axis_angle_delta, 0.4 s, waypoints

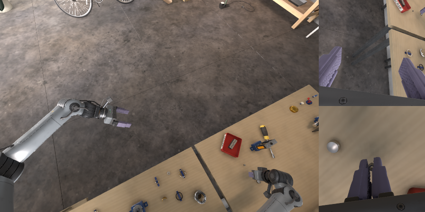R 126 -581 50, 0 0 -100, 19 98 0, 9. L 462 171 260, -4 -80 -59, -89 -24 38, 94. Base. Camera 219 -2 972, 40 -2 -92, -4 -100 0

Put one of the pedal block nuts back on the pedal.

right position: 2.9 -2.1 7.0; rotation: 0.00 0.00 1.00 47.8; gripper: 0.0
left position: 0.0 0.0 -0.1
base: 0.0 0.0 0.1
